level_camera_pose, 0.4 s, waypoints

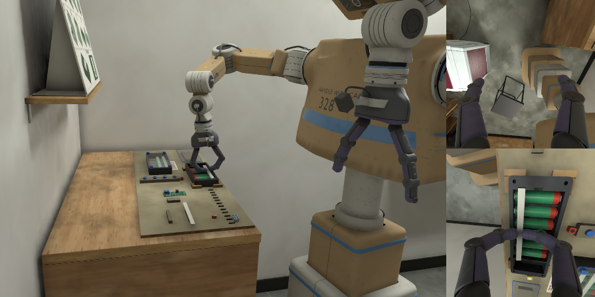R -37 382 1156, 12 99 3, -96 12 -26, 4, tips 0 -12 130, 0 9 131. L 248 180 549, 0 100 0, -43 0 90, 126, tips 0 75 146, 0 -74 147. Base. Camera 413, 1 25 97, 100 -4 0
R491595539512599503404512474004t500500500i500500500 L562545387500600500457500590126t500500500i500500500 B500500500

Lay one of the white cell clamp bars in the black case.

R490596538512599503404512474000t500504498i500494497
